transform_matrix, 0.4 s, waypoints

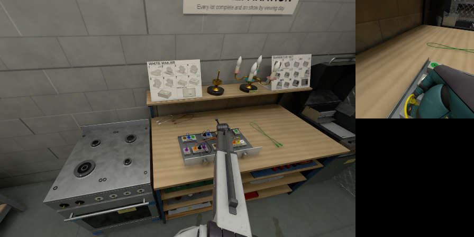R 735 -384 68, 55 14 -82, 12 -99 -9, 0, tips 14 38 122, 17 59 122, 7 32 70, -8 29 64, -17 31 56. Base. Camera 38 150 825, 77 -18 -61, -23 -97 0
matrix: 0.826 0.123 0.550 0.735 0.053 -0.988 0.142 -0.384 0.561 -0.088 -0.823 0.068; gripper: 0.000; thumb: 0.014 0.038 0.122; index: 0.017 0.059 0.122; middle: 0.007 0.032 0.070; ring: -0.008 0.029 0.064; little: -0.017 0.031 0.056
base: 0.000 0.000 0.000

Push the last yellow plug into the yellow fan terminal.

matrix: 0.826 0.124 0.550 0.735 0.054 -0.988 0.141 -0.384 0.561 -0.087 -0.823 0.061; thumb: 0.016 0.052 0.117; index: 0.018 0.048 0.118; middle: 0.007 0.032 0.071; ring: -0.008 0.029 0.063; little: -0.017 0.031 0.058
